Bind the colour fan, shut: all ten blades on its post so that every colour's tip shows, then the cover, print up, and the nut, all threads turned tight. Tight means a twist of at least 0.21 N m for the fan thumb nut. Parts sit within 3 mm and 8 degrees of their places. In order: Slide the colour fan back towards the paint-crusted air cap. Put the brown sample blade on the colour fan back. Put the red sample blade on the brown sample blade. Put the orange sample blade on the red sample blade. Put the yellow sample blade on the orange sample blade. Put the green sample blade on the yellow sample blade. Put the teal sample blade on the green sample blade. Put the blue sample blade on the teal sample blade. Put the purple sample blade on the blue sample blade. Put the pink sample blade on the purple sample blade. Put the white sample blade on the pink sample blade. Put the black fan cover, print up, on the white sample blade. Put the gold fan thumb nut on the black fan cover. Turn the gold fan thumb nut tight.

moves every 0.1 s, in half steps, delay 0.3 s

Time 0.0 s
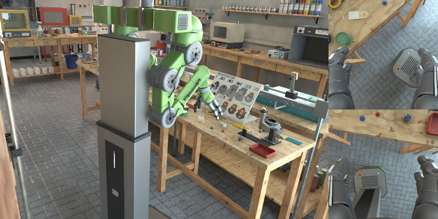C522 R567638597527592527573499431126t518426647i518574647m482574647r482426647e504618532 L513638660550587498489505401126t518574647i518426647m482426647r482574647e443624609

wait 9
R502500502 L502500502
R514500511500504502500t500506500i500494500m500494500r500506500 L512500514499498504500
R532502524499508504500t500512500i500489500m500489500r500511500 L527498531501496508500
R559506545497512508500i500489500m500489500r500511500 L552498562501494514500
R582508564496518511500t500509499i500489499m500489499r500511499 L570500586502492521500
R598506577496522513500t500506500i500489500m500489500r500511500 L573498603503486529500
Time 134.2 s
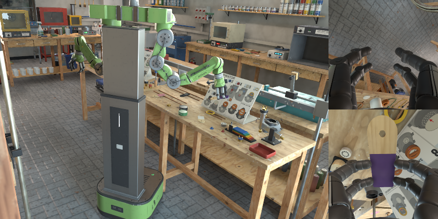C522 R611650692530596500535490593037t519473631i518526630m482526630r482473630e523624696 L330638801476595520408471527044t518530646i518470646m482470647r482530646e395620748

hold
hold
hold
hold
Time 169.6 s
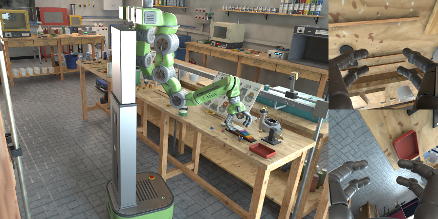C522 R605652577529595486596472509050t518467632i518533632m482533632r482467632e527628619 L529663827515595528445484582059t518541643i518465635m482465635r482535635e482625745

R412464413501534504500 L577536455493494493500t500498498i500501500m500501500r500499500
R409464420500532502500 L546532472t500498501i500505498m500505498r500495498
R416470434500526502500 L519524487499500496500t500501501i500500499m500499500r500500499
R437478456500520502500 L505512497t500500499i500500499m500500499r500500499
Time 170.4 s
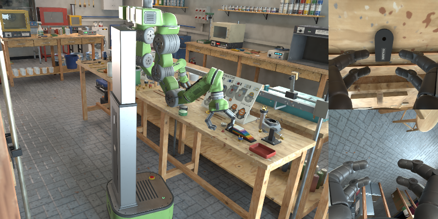C522 R575639547520595477592473473050t518467632i518533632m482533632r482467632e522623611 L553675815521595523441494580050t518534635i518468632m482467632r482532632e488625744

hold
hold
hold
R494498501 L498498500
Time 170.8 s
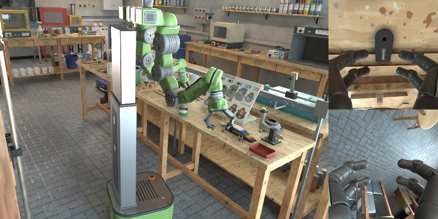C522 R575639547520595476593474472050t518467632i518533632m482533632r482467632e522623611 L553675815521595523441494580051t518534633i518467633m482466633r482534633e488625744

hold
hold
hold
L507508507493502505500
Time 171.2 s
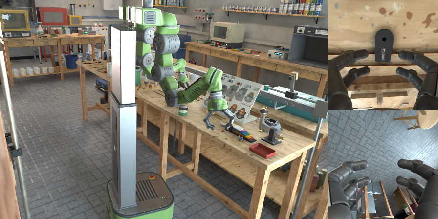C522 R574639547520595476592474472050t518467632i518533632m482533632r482467632e522623611 L553675815521595523441494580051t518533632i518467633m482466633r482534633e488625744

L516518515486502510500
L522528522481504515500
L524532525479504516500
L517532519484504509500
L508530510493502503500
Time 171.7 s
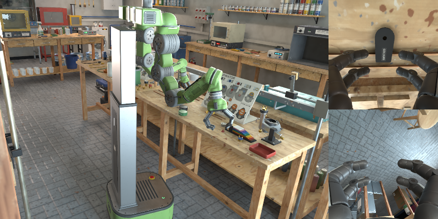C522 R574639547520595476592474472050t518467632i518533632m482533632r482467632e522623611 L555678817516597516442496581051t518533632i518467633m482466633r482534633e495622752

L502528502500500500500
L500522500
L498512498
L500504500
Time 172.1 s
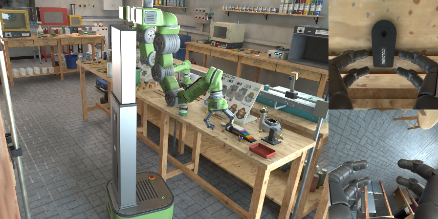C522 R574639548520595476593474472050t518467632i518533632m482533632r482467632e522623611 L559685820510599506444501583051t518533632i518467633m482466633r482534633e501618759

hold
Lt500497498i500502498m500503498r500497498
Lt500495498i500505498m500505498r500495498
hold
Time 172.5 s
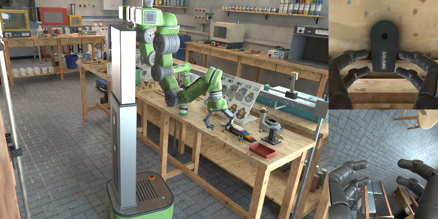C522 R574639547520595476592474472050t518467632i518533632m482533632r482467632e522623611 L559688820511599507444500583051t518533632i518467633m482466633r482534633e501618759

Li500504499m500504499r500496499
Li500506500m500505500r500494500
Lt500495500m500505500
Lt500494500i500500499m500501500r500500499
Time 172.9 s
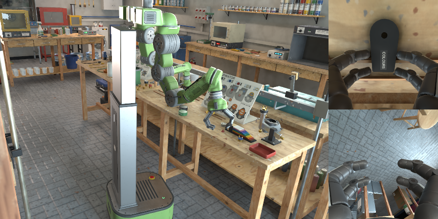C522 R574639547520595476592474472050t518467632i518533632m482533632r482467632e522623611 L559688820511599507444500583042t518529631i518471631m482471631r482529631e501618759

Lt500495498i500506497m500506497r500494497
Lt500497498
hold
hold
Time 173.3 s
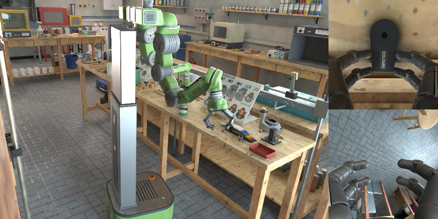C522 R574639547520595476592474472050t518467632i518533632m482533632r482467632e522623611 L559687820511599507444500583039t518527631i518472631m482472631r482528631e501618759

hold
L498488500
L498472498
L502446486505504497500
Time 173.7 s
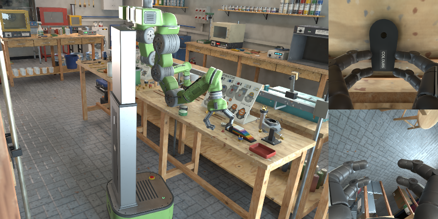C522 R574639547520595476592474472050t518467632i518533632m482533632r482467632e522623611 L559687820511599507444500583038t518527630i518473630m482473630r482526630e501618759

L508432467509508494500t500496499i500507498m500506498r500494498
L518442434516518489500m500507498r500493498e470530440
L528460403521526485500t500495498i500508497m500508497r500492497e458542419
L527470385519532487500t500494497i500509497m500509497r500491497
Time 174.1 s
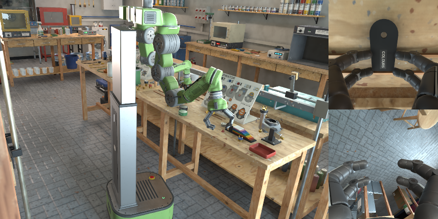C522 R574639547520595476593474472050t518467632i518533632m482533632r482467632e522623611 L560680818512599509445499584037t518527630i518473630m482473630r482526630e499619754

L523470382512534490500t500493497i500510496m500510496r500490496
L517472383504534499500i500511496m500511496r500489496
L512472386497534506500
L506474397495532507500t500492496i500513495m500512495r500488495
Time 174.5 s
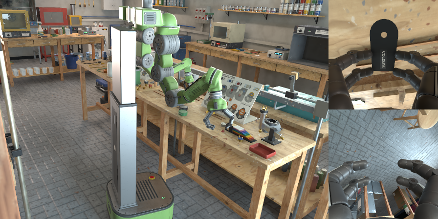C522 R574639547520595476592474472050t518467632i518533632m482533632r482467632e522624611 L565671798524595519462491592037t518527631i518474630m482474630r482526630e489626738

L502476409497528508500t500491496m500513495r500487495
L498482433497522506500i500514494m500514494r500486494
L498488457497514504500t500490495i500515494m500515494r500485494
L497494481
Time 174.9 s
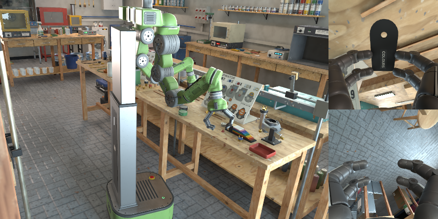C522 R574639547520595476593474472050t518467632i518533632m482533632r482467632e522624611 L568665775525596514484490598037t518527631i518474630m482474630r482526630e486626732

Lt500489495i500517493m500517493r500483493
hold
Lt500488494i500519492m500519491r500482492
L498500500500502500500
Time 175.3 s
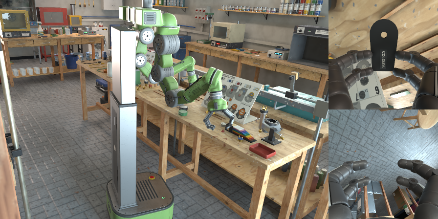C522 R574639547520595476592474472050t518467632i518533632m482533632r482467632e522624611 L568663767524596511493490599037t518527630i518473630m482473630r482526630e485625730

hold
B500498499
B500492499
B501483500
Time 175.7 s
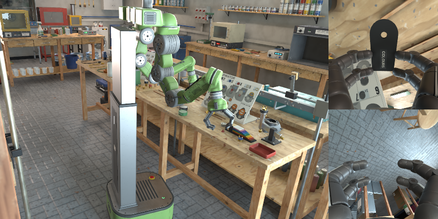C522 R574639547520595476593474472050t518467632i518533632m482533632r482467632e522624611 L568663767524597511494491599037t518527631i518474630m482474630r482526630e485625731

B501474500
B502466500
R502506490 B502458500
B502451500
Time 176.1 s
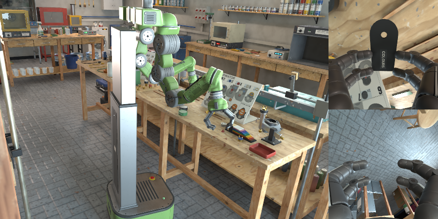C522 R575638544520595475592474472050t518467632i518533632m482533632r482467632e524624605 L569663764524597510494491599037t518527631i518474630m482474630r482526630e488625725

B502447499
B502443499
B503440500
B503439500
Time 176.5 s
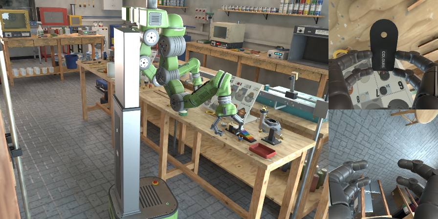C522 R583639526520595476592474472050t518467632i518533632m482533632r482467632e532624587 L577663746524597511494491599037t518527631i518474630m482474630r482526630e496625706

B503439499
B502439499
B502442500
L496498501 B502446500
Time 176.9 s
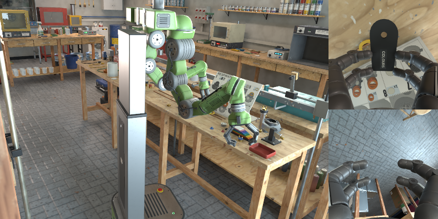C522 R593639502519595476592474472050t518467632i518533632m482533632r482467632e542624563 L588663722524597511494491599037t518527631i518474630m482474630r482526630e507625683

B502452500
B502459500
B502466500
B501473500
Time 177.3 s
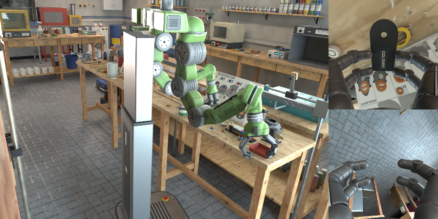C522 R603639479519595476592474472050t518467632i518533632m482533632r482467632e551624542 L597663699524597511494490599037t518527631i518474630m482474630r482526630e516625661

B501482500
B500491500
hold
hold
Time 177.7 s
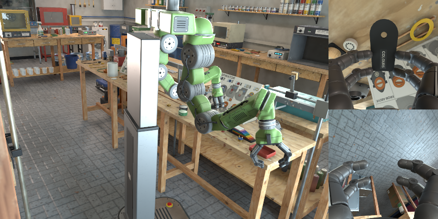C522 R608639467519595476592474472050t518467632i518533632m482533632r482467632e556624531 L603663687524597511494490599037t518527631i518474630m482474630r482526630e520625651

hold
hold
hold
hold
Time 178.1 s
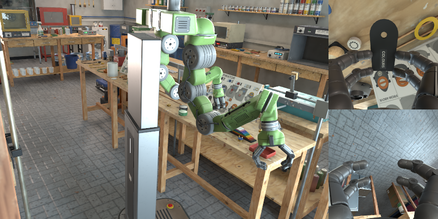C522 R608639467520595476592474472050t518467632i518533632m482533632r482467632e556624530 L603663686524597510494491599037t518527631i518474630m482474630r482526630e521625650

hold
hold
hold
L505502493500504500500
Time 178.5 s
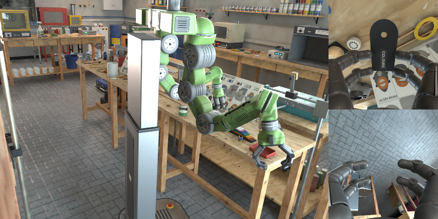C522 R609639466519595476592474472050t518467632i518533632m482533632r482467632e556624530 L603663686524597511494490599037t518527631i518474630m482474630r482526630e521625650

L518504479500510500500
L536506456502520498500t500487493
L550510436503528494500
L558514417503534494500
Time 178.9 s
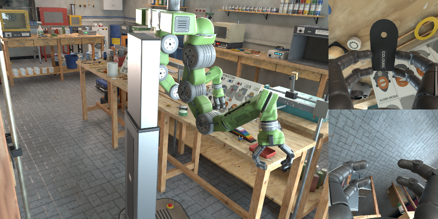C522 R608639466520595476592474472050t518467632i518533632m482533632r482467632e556624530 L604663685524597510496490599037t518527631i518474630m482474630r482526630e522625650

L560514405503536494500
L557516399499538508500
L553516398496536524500
L547514407494532533500
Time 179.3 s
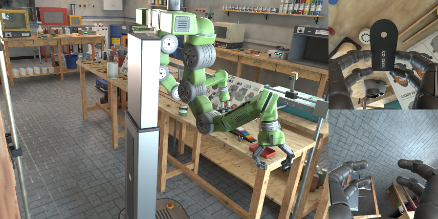C522 R608639466519595476592474472050t518467632i518533632m482533632r482467632e556624530 L616666670528596507517488598037t518527631i518473630m482474630r482526630e526625648

L537514421494528535500
L521518451496518524500
L506520479
L497514495
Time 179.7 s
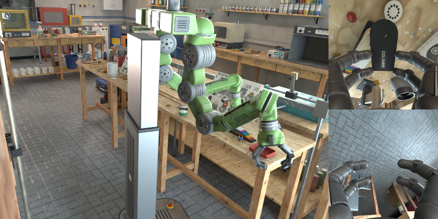C522 R608639466519595476592474472050t518467632i518533632m482533632r482467632e556624530 L626670649511599500542496591037t518527630i518473631m482473630r482526630e546618645

hold
hold
L498498502500500500500
hold
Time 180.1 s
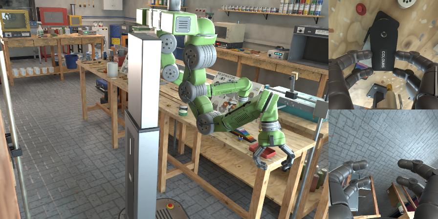C522 R608639466519595476592474472050t518467632i518533632m482533632r482467632e556624530 L628674644503600498547500588037t518527630i518473631m482473630r482526630e549617644

hold
hold
hold
L495498503
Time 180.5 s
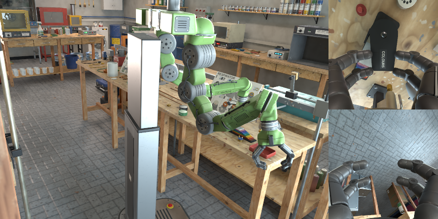C522 R608639466519595476592474472050t518467632i518533632m482533632r482467632e556624530 L628673644503600498547500588037t518527630i518473631m482473630r482526630e549617644

hold
hold
L498498502
hold
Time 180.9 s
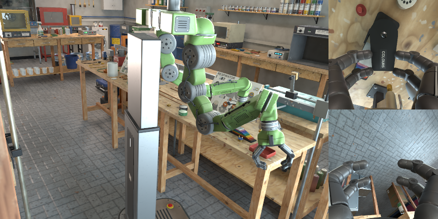C522 R608639466519595476592474472050t518467632i518533632m482533632r482467632e556624530 L628673645503600498547500588037t518527630i518473631m482473630r482526630e549617644

L498498502
L498500500502500502500
L500502498503500505500r500482493
L500506498
L498512500502498502500
L498516502
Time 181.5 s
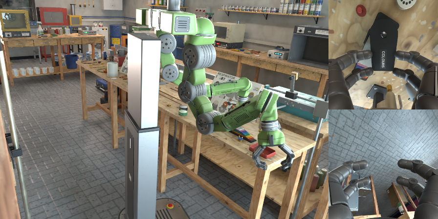C522 R608639466519595476592474472050t518467632i518533632m482533632r482467632e556624530 L628674644502600499547500588037t518527630i518473631m482473630r482526630e550616644

L498516502500500500500
L498514502t500493496i500510496m500510496r500491497
Lt500500499i500501500m500501500r500499500
Lt500501500i500499500m500499500r500501500
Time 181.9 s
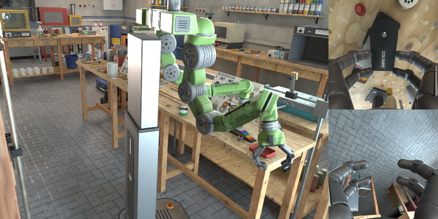C522 R608639466519595476592474472050t518467632i518533632m482533632r482467632e556624530 L628677644501600500546500589037t518527630i518473631m482473630r482526631e551616643

Lt500502500i500498500m500498500r500502500
Lt500503500i500497500m500497500r500503500
Lt500506501i500494501m500494501r500506501
hold
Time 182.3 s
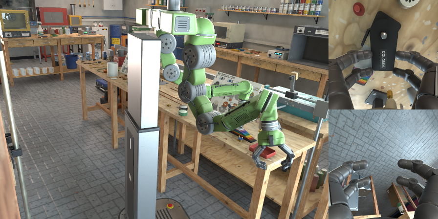C522 R608639466519595476592474472050t518467632i518533632m482533632r482467632e556624530 L628678644501600500547500588038t518527630i518473631m482473631r482527631e550617644

Lr500504501
Lt500501501
hold
L498498498500504500500
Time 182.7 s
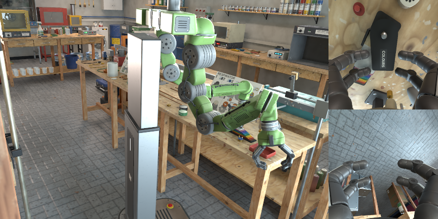C522 R608639466519595476592474472050t518467632i518533632m482533632r482467632e556624530 L628678644501600500547500588050t518533631i518467632m482467632r482532632e550617643

L504498491500510500500
L505498483500516500500
L504498478500524500500
L498498477498532500500
L489498480498534500500
